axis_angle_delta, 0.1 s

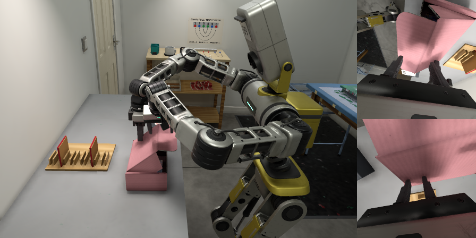R 527 -73 132, 0 0 -100, 1 100 0, 30. L 442 11 206, -6 -42 -90, 100 -1 -6, 68. Base. Camera 438 903 698, -6 -89 -45, -100 5 4

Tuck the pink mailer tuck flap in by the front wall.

right position: 0.0 0.0 -0.1; gripper: 3.0
left position: -0.2 0.0 -1.2; rotation: 0.12 0.99 0.00 1.8
base: 0.0 0.0 0.0
